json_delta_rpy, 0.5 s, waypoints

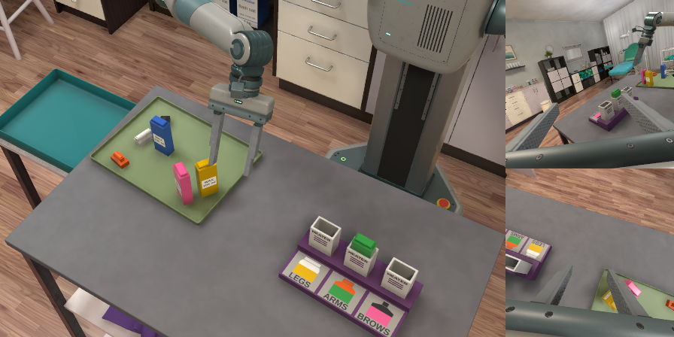R 670 -194 216, 47 7 -88, 17 -99 1, 71. L 488 422 249, 75 -66 -7, -66 -74 -12, 128. Base. Camera 1344 289 1243, -53 -33 -78, -53 85 -1

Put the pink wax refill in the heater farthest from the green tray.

{"right": {"position": {"x": 7.7, "y": -120.2, "z": -32.2}, "rotation": {"roll": 0.3, "pitch": -0.2, "yaw": -37.2}}, "left": {"position": {"x": 0.0, "y": 0.0, "z": -0.1}}, "base": {"forward": 0.0, "left": -0.1, "turn_left": 0.0}}
